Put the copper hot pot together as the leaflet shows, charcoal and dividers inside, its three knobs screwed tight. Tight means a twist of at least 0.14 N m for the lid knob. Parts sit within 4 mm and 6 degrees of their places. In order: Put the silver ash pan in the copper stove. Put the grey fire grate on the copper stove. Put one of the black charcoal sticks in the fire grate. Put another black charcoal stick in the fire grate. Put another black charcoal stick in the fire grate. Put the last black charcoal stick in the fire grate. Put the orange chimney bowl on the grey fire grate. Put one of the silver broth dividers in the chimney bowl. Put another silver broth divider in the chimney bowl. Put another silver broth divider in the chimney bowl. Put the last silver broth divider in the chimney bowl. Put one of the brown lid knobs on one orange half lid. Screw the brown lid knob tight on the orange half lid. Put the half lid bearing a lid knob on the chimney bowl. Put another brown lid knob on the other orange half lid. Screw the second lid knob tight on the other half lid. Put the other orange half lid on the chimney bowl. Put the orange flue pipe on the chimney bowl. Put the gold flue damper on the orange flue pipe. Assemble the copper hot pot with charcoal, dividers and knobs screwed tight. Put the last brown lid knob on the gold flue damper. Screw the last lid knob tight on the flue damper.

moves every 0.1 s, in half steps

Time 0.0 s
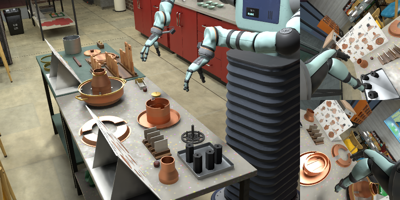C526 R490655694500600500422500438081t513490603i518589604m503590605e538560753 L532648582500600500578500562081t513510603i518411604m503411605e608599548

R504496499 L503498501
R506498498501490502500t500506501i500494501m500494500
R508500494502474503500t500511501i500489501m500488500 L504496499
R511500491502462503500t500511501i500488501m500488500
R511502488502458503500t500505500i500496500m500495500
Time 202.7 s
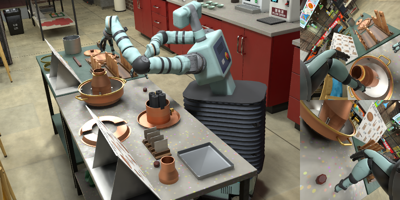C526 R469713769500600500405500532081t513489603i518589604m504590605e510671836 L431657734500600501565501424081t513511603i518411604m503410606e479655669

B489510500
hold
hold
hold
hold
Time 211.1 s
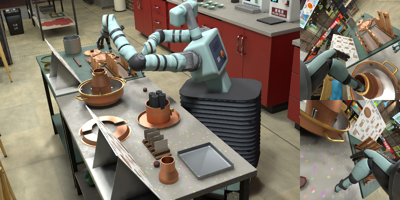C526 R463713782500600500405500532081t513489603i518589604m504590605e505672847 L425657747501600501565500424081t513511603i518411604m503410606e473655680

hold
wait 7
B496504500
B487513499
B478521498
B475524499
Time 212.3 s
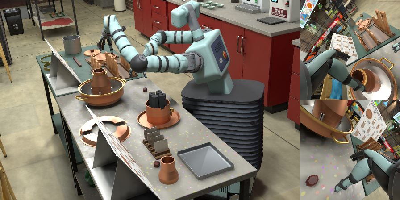C526 R466713777500600499405500532081t513489603i518589604m504590605e509671840 L427658742501600500564500424081t513511603i518411604m503410606e476655673

B480520499
B491510500
hold
hold
hold
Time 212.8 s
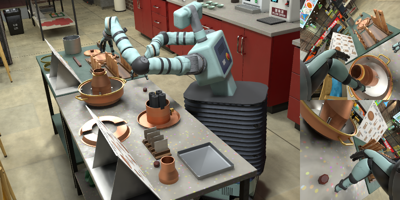C526 R468714771501600499405501533081t513489603i518589604m504590605e512672834 L429658736501600500564499423081t513511603i518411604m503410606e478655668

hold
hold
hold
hold
hold
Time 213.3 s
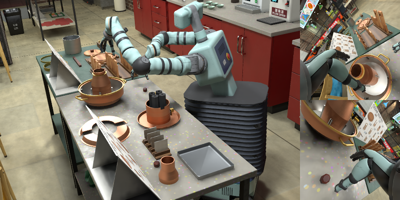C526 R469713769500600500405500532081t513489603i518589604m504590605e511672834 L430657735501600500564500424081t513511603i518411604m503410606e479655667

hold
hold
hold
hold
B501499500
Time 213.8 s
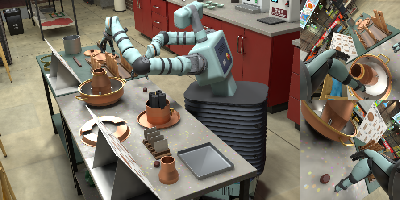C526 R469713769500600500405500532081t513489603i518589604m504590605e511672834 L430657734501600501564500424081t513511603i518411604m503410606e479655667

B508491500
B518481501
B524475501
B523476500
B515485500
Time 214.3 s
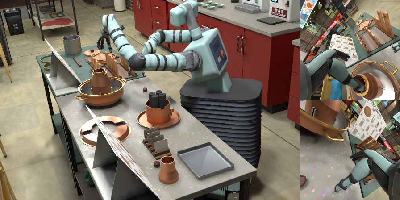C526 R463714784501600499405501532081t513489603i518589604m504590605e507672847 L424658750501600500564499424081t513511603i518411604m503410606e474655680

hold
hold
hold
hold
hold
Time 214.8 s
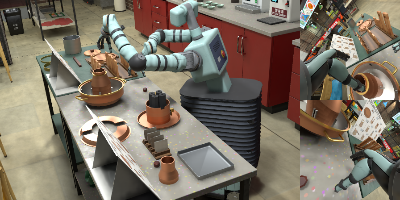C526 R464713783500600500405500532081t513489603i518589604m504590605e506672848 L425657748501600501565500424081t513511603i518411604m503410606e474655680

hold
hold
hold
hold
L502498503
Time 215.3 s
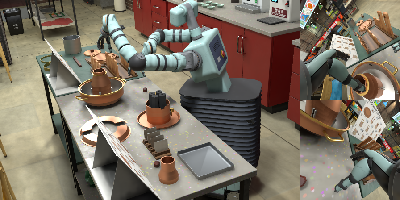C526 R464713783500600500405500532081t513489603i518589604m504590605e506672848 L425657748500600501565500424081t513511603i518411604m503410606e473655680

L502496503
hold
hold
hold
hold
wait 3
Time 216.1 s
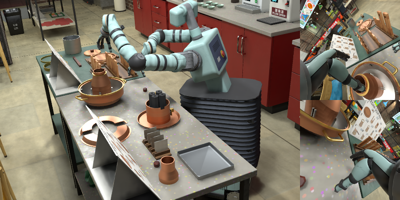C526 R463713783500600500405500532081t513489603i518589604m504590605e506672848 L425657748501600501565500424081t513511603i518411604m503410606e473655681

hold
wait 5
B496504500
B486513500
L506496494 B476522500
B473525500
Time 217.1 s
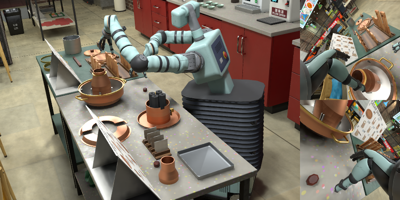C526 R468713774500600500405500532081t513489603i518589604m504590605e509671840 L429657740501600500565500424081t513511603i518411604m503410606e477655673

B478521500
B488512500
hold
hold
hold
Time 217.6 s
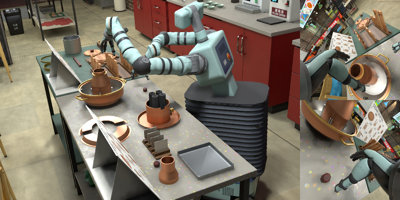C526 R469714769501600499405501532081t513489603i518589604m504590605e513672834 L430658735501600500564499424081t513511603i518411604m503410606e479655666

hold
hold
hold
hold
hold
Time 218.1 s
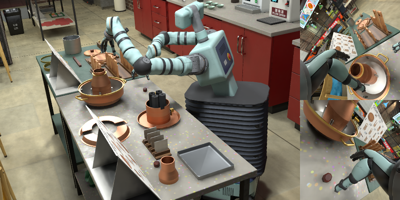C526 R470713768500600500405500532081t513489603i518589604m504590605e512672833 L431657733501600500565500424081t513511603i518411604m503410606e480655666

hold
hold
hold
hold
hold
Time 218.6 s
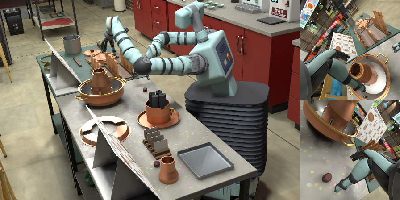C526 R470713768500600500405500532081t513489603i518589604m504590605e512672833 L431657733501600501565500424081t513511603i518411604m503410606e480655666

B505495500
B516486499
B524478499
B525477499
B519483499
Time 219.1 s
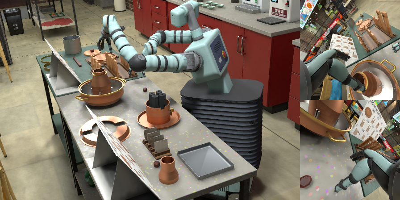C526 R464714782501600499405501533081t513489603i518589604m504590605e508672844 L425658748501600500564499423081t513511603i518411604m503410606e474655678

hold
hold
hold
hold
hold
